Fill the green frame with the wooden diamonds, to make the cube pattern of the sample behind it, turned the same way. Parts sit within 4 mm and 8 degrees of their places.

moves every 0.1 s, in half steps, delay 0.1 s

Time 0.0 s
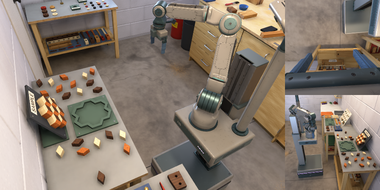C545 R523678528499600500548500412110e605623495

hold
B499500497
B497500489
B494500477
B491500464
R503500501 B488501454
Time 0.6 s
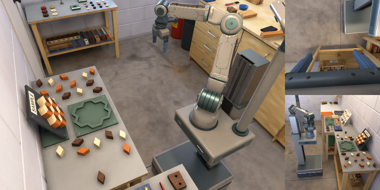C545 R527678532500600500545500411110e607623496

B486501444
R503500501 B484501436
B482501429
B480501423
B479502418
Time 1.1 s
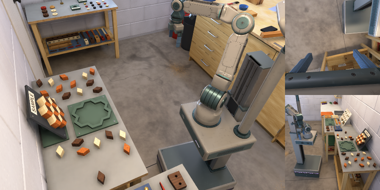C545 R549678547500600500527500404110e622623497

B478502415
B478502414
B478502415
R500500500 B478502417
B479502421
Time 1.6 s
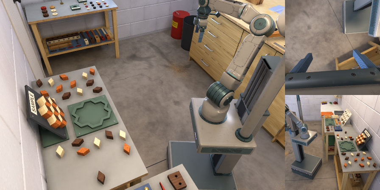C545 R593678564499600500495500400110e644623493

B481502427
B483501434
B485501442
B487501451
B490501460
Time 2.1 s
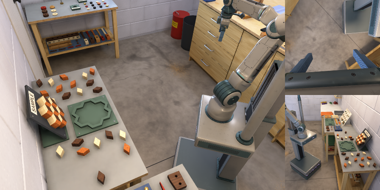C545 R625678566499600500474500404110e661623485

B493501472
B496501484
R496500500 B500501492
B506501490
B516500479
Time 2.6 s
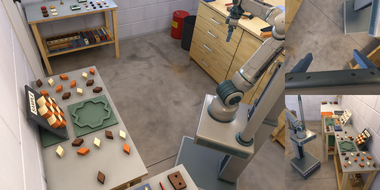C545 R638678565499600500465500406110e667623481

B526500463
R501500502 B535499448
B542498437
B549497427
B554496420
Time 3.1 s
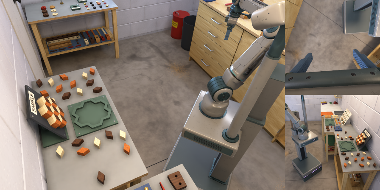C545 R639678569500600500454500411110e657623483

B558495415
R500500500 B560494412
B562494413
B561494416
B558495421
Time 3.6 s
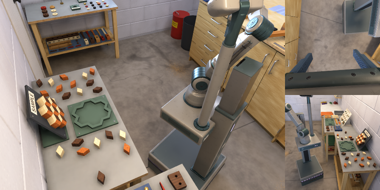C545 R645678577500600501431500428110e638623488

B553495427
B548496436
B542497445
B534497458
R500500500 B524498469
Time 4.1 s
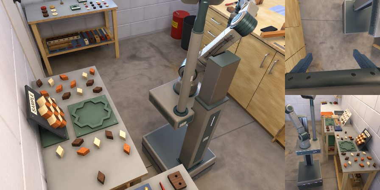C545 R651678583500600501414500448110e623623498

B514498482
hold
R500500500 B502499504
B503499511
B506499519
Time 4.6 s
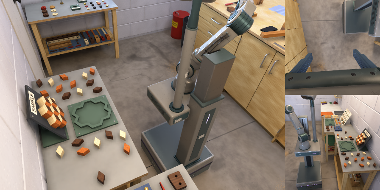C545 R652678584500600501412500452110e619623502

B509499527
R498498501 B511499536
B513499543
B515499552
R498500501 B518500559
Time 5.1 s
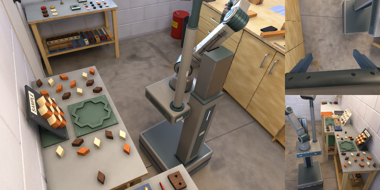C545 R642678595500600501417500444110e617623510

B520500567
B522500574
B523501580
B524501586
R498500501 B526502592
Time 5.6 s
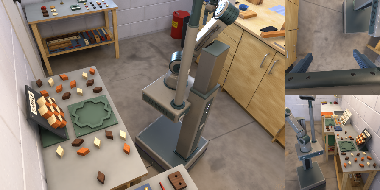C545 R617678614500600501430500429110e610623526

B527502594
B528502598
B529503600
B530503602
R498500501 B530503602
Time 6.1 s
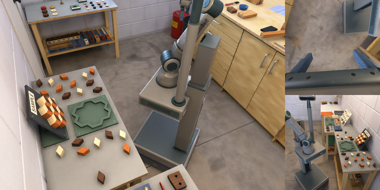C545 R571678633499600500457500410110e594623545

B530503601
B530504601
B529504599
B529504596
B528504590
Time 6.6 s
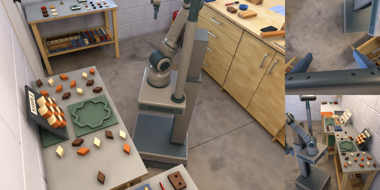C545 R521678636500600500488500401110e571623561

B527504587
B526503582
R502500499 B524503576
B523503570
B521503565
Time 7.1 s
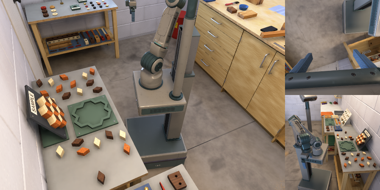C545 R478678625500600500517500402110e547623567

B520503558
B517502551
B515502545
R503500501 B513502538
B511502533
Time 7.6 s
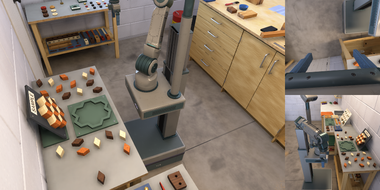C545 R452678610499600500536500407110e530623567

B508502525
B505502518
R503500501 B503502511
hold
hold
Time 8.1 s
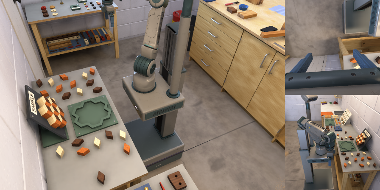C545 R443678604499600500542500409110e523623566

hold
R497502482500502500460 B500500500
R493506459
R488510431500504500500
R484512413500504500500
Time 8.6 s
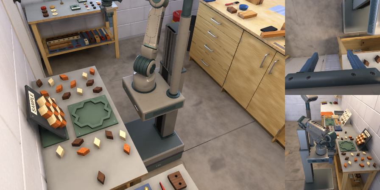C545 R443679599499600500541500409070e523622564

R481516401500504500500
R479518396500504500500
R481522395500504500500
R481524395500504500500e495488474
R481526395500504500500e490490478
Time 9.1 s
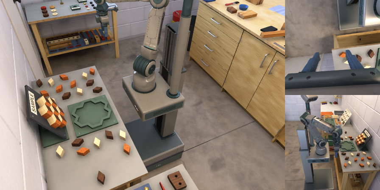C545 R438684574499600501538501407070e523616554

R479526396497504499500e486488478
R479528396497504499500e481488476
R480530398500504500500
R480532399500504500500
R482534399498504501500
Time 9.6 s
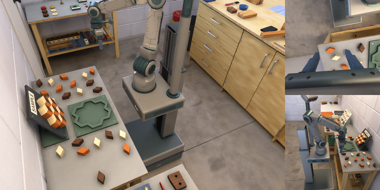C545 R433691548500600501535501406070e519613547

R480536399498504501500
R480536399498504501500
R480538399500504500500
R482538403500504500500
R485534421500504500500
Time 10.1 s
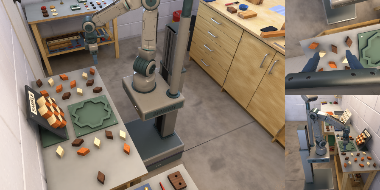C545 R428700522500600501531501405070e510610537

R488524442498504501500
R494512470
hold
R500500500
hold
